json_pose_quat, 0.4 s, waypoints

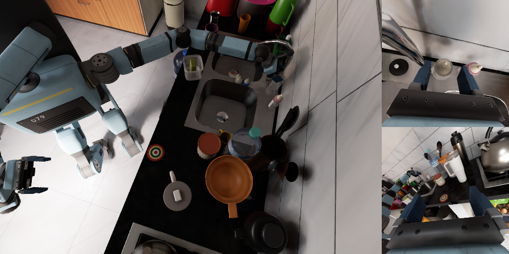R 444 -44 1192, 49 87 -7, 82 -48 -32, 94. L 427 1075 1061, 52 56 -64, 73 -68 0, 58. Camera 768 356 1871, -33 19 -92, 47 88 1
{"right": {"position": [0.444, -0.044, 1.192], "rotation": [0.436, -0.683, -0.263, -0.524], "gripper": 0.094}, "left": {"position": [0.427, 1.075, 1.061], "rotation": [0.168, -0.831, -0.362, -0.388], "gripper": 0.058}}

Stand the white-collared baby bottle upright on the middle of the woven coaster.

{"left": {"position": [0.441, 1.092, 1.049], "gripper": 0.035}}
